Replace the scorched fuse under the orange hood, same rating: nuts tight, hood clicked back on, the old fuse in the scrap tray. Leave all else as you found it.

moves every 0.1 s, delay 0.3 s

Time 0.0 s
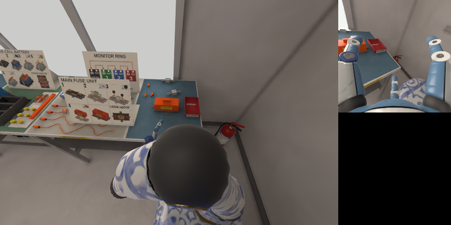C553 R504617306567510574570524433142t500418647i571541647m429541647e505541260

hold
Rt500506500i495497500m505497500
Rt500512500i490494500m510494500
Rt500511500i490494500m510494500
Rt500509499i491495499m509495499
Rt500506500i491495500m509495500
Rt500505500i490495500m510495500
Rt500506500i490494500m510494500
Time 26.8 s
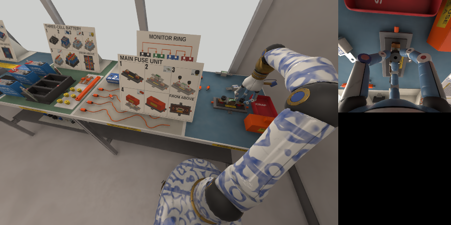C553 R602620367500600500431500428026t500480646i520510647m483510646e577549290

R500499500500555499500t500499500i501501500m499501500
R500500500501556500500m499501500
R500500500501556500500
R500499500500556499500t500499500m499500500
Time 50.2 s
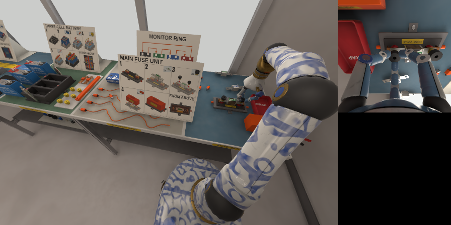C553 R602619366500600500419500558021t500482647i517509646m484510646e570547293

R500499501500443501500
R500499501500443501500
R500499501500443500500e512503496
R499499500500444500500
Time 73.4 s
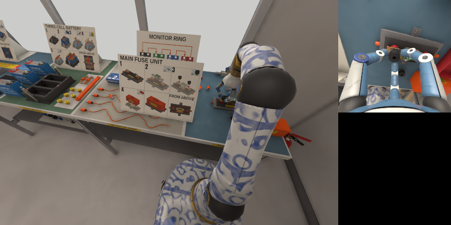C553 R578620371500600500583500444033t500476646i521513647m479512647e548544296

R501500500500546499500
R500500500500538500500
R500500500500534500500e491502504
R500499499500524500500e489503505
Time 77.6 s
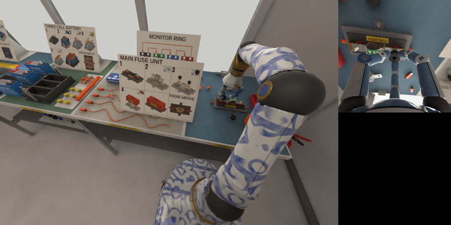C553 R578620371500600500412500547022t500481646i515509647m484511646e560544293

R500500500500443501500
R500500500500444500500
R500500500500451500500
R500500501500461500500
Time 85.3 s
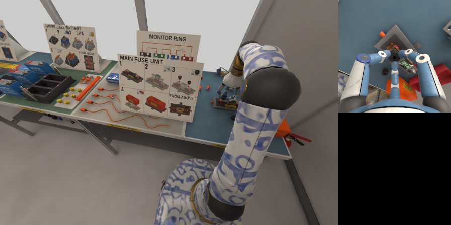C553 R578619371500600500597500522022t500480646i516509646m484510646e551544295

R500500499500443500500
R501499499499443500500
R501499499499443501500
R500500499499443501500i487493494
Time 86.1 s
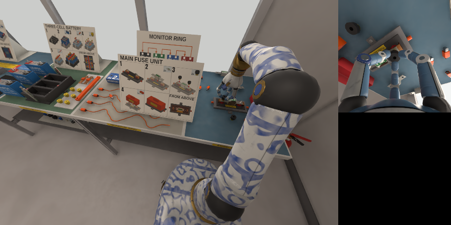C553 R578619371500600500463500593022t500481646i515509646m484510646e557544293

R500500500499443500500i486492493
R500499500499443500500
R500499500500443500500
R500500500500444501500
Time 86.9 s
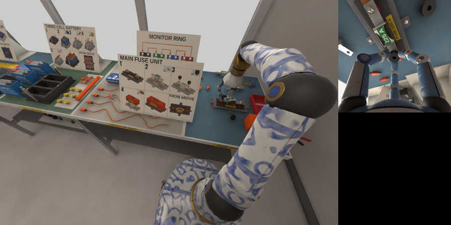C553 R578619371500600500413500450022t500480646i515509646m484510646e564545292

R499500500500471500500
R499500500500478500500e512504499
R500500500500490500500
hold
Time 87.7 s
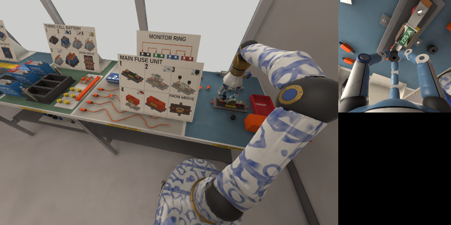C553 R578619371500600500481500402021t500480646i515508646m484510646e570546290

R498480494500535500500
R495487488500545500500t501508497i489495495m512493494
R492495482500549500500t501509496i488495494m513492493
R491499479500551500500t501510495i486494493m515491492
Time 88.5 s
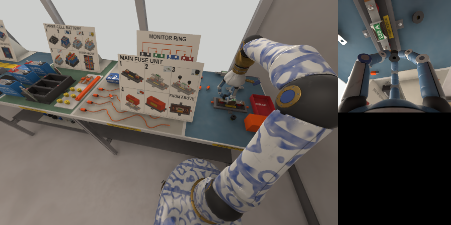C553 R575612364500600500413500452022t500480646i515509646m484510646e562540284

R493508482500551500500
R494513485500551500500
R496521489499550500500
R498530495499547501500
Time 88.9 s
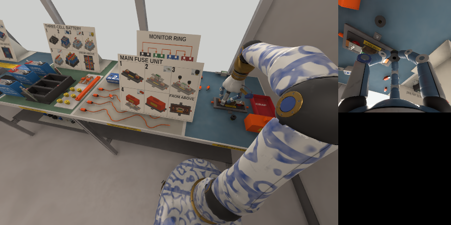C553 R571613355500600501404500526022t500481646i515509646m484510646e555536276

R499531499500540500500
R499524499500530500500
R500514499501518500500
R501507500t501509496
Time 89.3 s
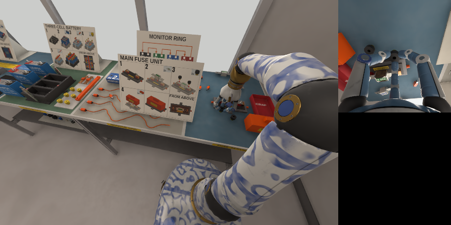C553 R569623350500600500447500585021t500481646i515509646m484510646e553535275

R500501500500501500500t501508497i490497496m512492494
Rt501509496i488496495m514491493
Rt501510496i486495494m514491492
R500500500500500500500t501510496
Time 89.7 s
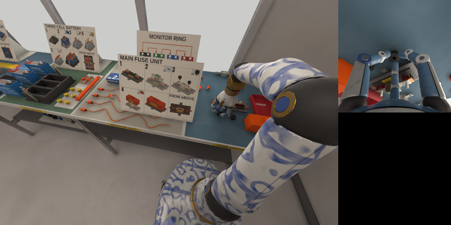C553 R569630350500600501475499597021t500481646i515509646m484510646e553536276

Rt501510496
Rt501510496
Rt501510496
R500500500t501510496
Rt501510496
Rt501510495
Rt501510495
Rt501507497i490497496m510494495
R500501500t500502500i497499499m503498499
R500502500t500499500i501500500m499500500
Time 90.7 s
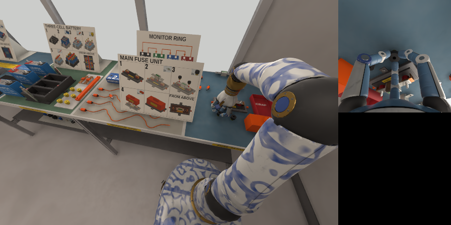C553 R569629350500600500476500597021t500481646i515509646m484510646e553536276

Rt500499500m499501500
Rt500498500i502501500m499501500
Rt500497500i502501500m498501500
R501500500500499500500t500493500i507504500m495503500
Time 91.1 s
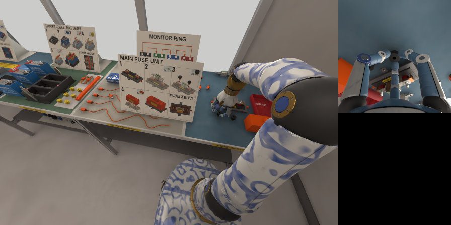C553 R569629350500600500476500597023t500480647i516509646m483511647e553536276

Rt500489500i511507500m490505500
R500498500500501500500t500485500i515509500m486507500
R500491500500503500500m488506500
R500483500500504500500
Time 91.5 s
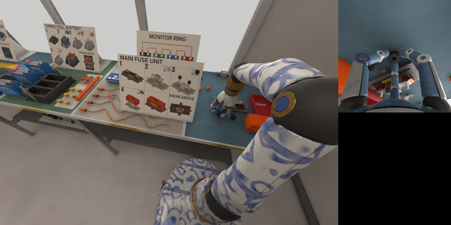C553 R569630350500600500475500597030t500476647i519511646m480512647e553536276

R500471500500506500500
R501464502501511500500
R507467506507520499500
R513475511512528499500
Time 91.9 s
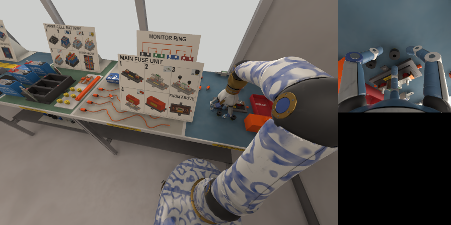C553 R569626350500600500479500598060t500461647i533519646m467519647e552536275

R516486514516531501500
R518496516518532502500
R519500516519532504500
R518500516520531506500
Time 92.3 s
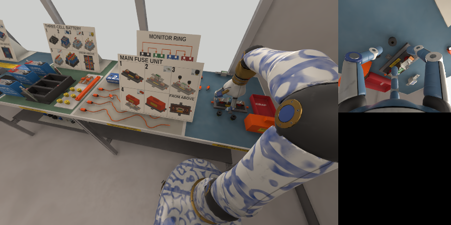C553 R572612353502600510507490599062t500461647i534519646m466520647e550534270

R518500515520530508500
R518500515521530509500
R518501516522529511500
R517504516521527513500
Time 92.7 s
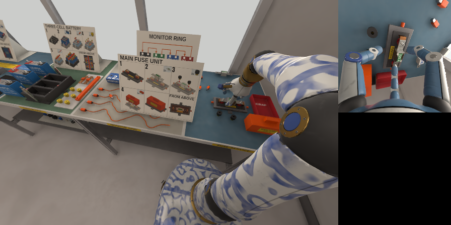C553 R580611361506594534553468579062t500461647i534520646m466520647e548533265

R515513513518521512500
R511522509514516509500
R506523504508509504500
R502519500
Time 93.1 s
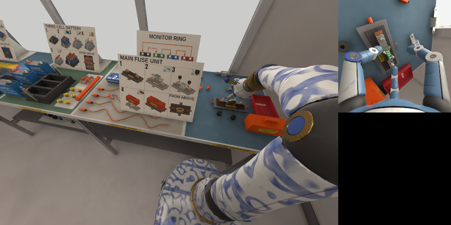C553 R587611369510581557585463537062t500461647i534520646m466520647e548533263

R500511499500500500500
hold
hold
Rt500503500i497498500m503498500
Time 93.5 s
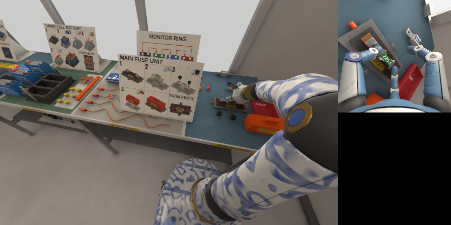C553 R591620371513574566592467519062t500461647i534520646m466520647e551534267

Rt500508500i493496500m508495500
Rt500511500i490494500m510494500
R500500500t500501500i498499500m502499500
Rt500503498i496497498m506496497
Rt500507497i492496496m511492495
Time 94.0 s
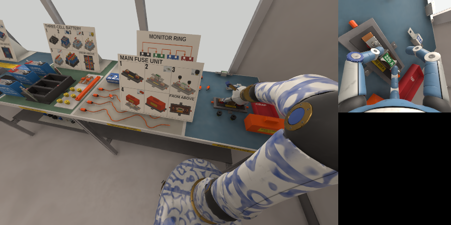C553 R591621371513574566592467519053t500466646i530517646m470518647e551534267

Rt500510497i489494496m513491495
Rt500512497i490495497m513491495
Rt500512497i494496498m513490495
Ri497498499m513489495
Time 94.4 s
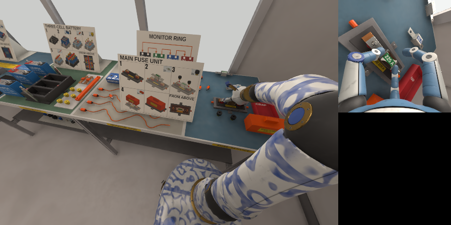C553 R591621371513574566592467520045t500467646i522513644m472517646e551534267

Rm512488495
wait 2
R500492500
R500480501
R507474499500505500500
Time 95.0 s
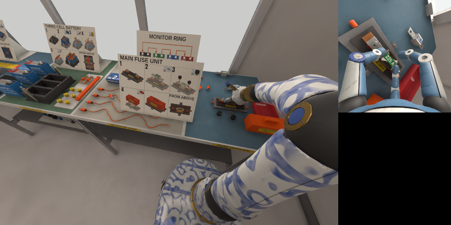C553 R590621371513574566592467520038t500469646i515509642m473518646e551534267

R517475497500513500500m512487495
R524482495500520500500
R530492494500525500500m510486495
R533499494500527499500
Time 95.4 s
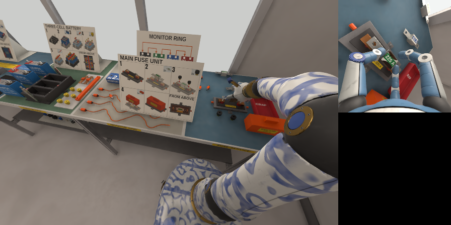C553 R592614371515574565593467517038t500469646i515509642m473519646e549533264

R534500495500527499500
R533500495500527499500
R534500494500527499500
R534500494501528499500m510485495
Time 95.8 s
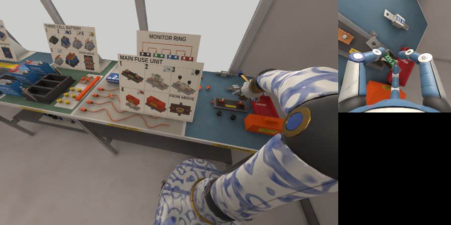C553 R605610368536575556593467485038t500468646i515509642m474518646e549533265

R534500495500528499500
R534500495500527499500
R534501495500527499500
R529501495500524499500e512513528
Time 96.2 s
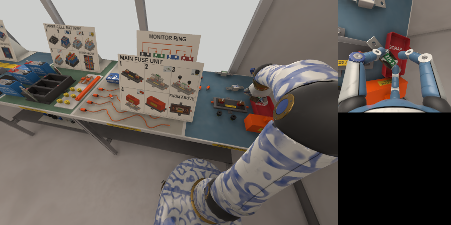C553 R620610365555575538579467449038t500468646i515509642m473518646e551535274

R522501496499518499500
R514501497499511500500
R505500499500505500500
Rm510485495
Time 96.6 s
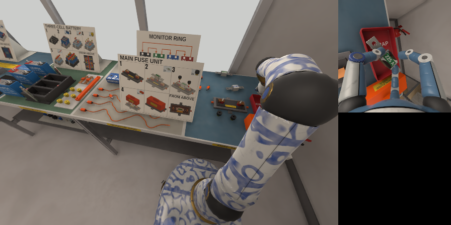C553 R634610363565574514554467423038t500468646i515509642m473517646e555540286

hold
hold
R500506501500499500500
R500515501
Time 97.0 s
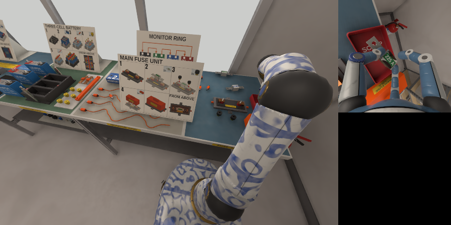C553 R638610362566575507546467417038t500468646i515509642m473517646e557542290

R500523501500498500500
R500527501500498500500
R500524501500498500500
R499518500
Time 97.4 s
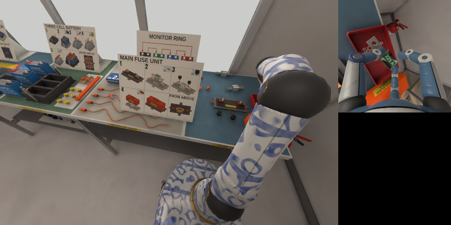C553 R638613362566574507546467418039t500468646i515509642m472517646e557543291

R499510499500499500500
hold
hold
Rm511488495
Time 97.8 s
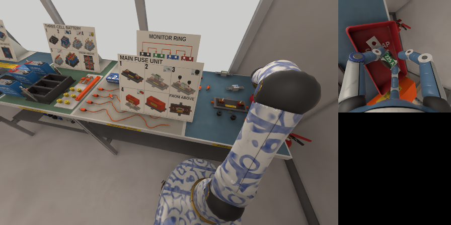C553 R638624363566574509548466419039t500468646i515509642m472517646e558544294

R500500500t500505498m505494498
Rt500499500m500499500
Ri501501500m499500500
Rt500499500i502501500m498501500
Rt500499500i503502501m498501500
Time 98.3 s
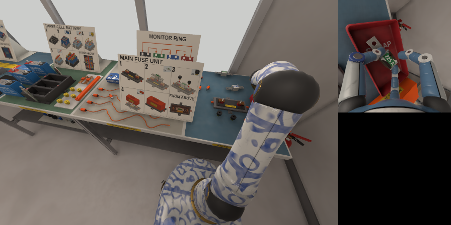C553 R638625363566574509549466419039t500468646i515509642m472517646e558544294

Rt500497500i504502501m497501500
Rt500493500i513507503m495502500
R500498500t500495500i514508503m497501500
R500491500t500498500i513507503
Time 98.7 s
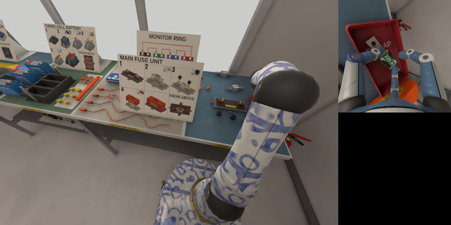C553 R638625363566574509549466419044t500465647i517510642m469519647e558544294

R500483502i508505502
R497473509500497501500
R493469518500492502500
R487478533500486504500
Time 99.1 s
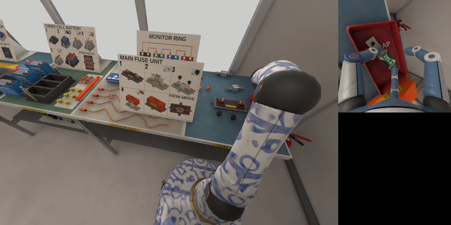C553 R638622363566574509549467419060t500460647i530517645m466520647e558544294

R482491546499481505500
R480498553500478504500i501500500
R479499553502478502500
R479500552503478501500
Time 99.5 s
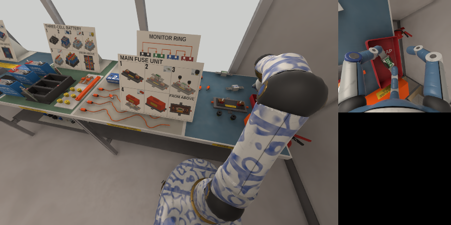C553 R633612374561577519562469428062t500461647i533519646m466520647e558543292

R478500554503477501500
R479500554504477500500e516516515
R479500553505477498500e517518516
R479500554506477497500
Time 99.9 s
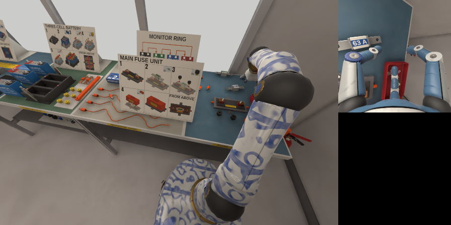C553 R623612398549579538583472452062t500461647i534519646m466520647e562548298

R478500554507477496500
R479500554508478495500
R479501553508479494500
R480505549508481494500
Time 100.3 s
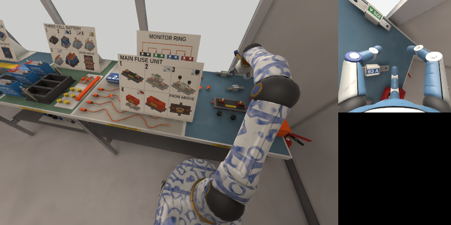C553 R614611421535574557594471480062t500461647i534519646m466520647e569557306

R483509541508485494500
R489514526506490496500
R495517512503495498500
R499511504
